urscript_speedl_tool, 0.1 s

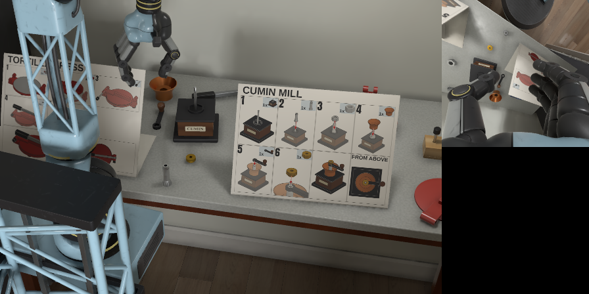R -194 913 1418, -11 99 -2, -96 -11 -27, 64, tips 0 -45 176, 30 43 178, 0 43 178, -30 43 178. Camera 1237, 0 63 77, 100 0 0

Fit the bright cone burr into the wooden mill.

speedl(in_tool([0.203, -0.043, 0.063, 0.02, 0.08, -0.39]), a=5)
rq_move(146)
set_thumb([0.000, 0.000, 0.000])
set_index([0.000, 0.000, 0.000])
set_middle([0.000, 0.000, 0.000])
set_ring([0.000, 0.000, 0.000])
